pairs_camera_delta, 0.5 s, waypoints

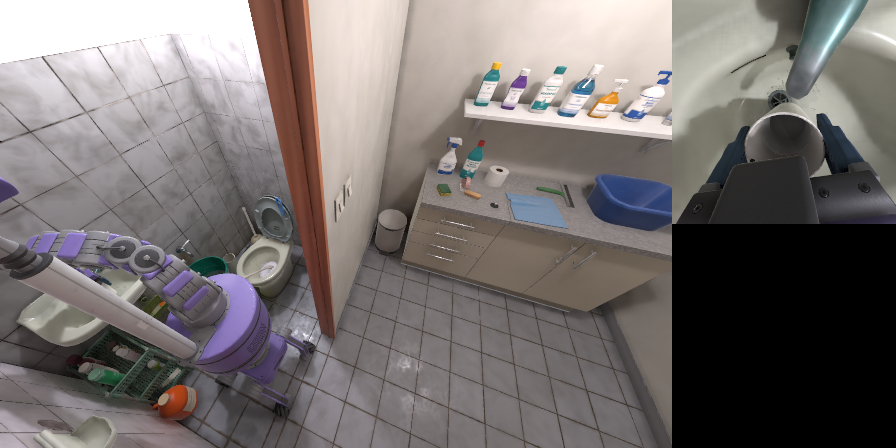R -1131 312 1064, -14 59 80, 54 -62 56, 76. Base. Camera 1785, -3 -69 -73

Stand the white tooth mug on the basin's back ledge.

position x=-41 y=-37 z=-84 rotation rx=-0.4 ry=-4.5 rz=-4.5 grip=-3 | base forward=+0 left=+0 turn_left=+0.0
